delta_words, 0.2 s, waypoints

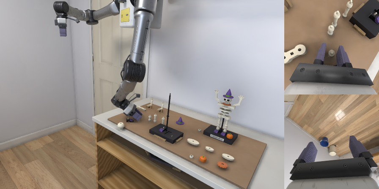R -546 46 1378, 0 100 0, 33 0 -94, 94. L 7 523 1118, 79 61 -7, -9 0 -100, 33. Base. Camera 1366, 2 32 95, 100 -5 0

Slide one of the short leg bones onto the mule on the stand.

R right 0 L down 5 tipaway 0 B500500500
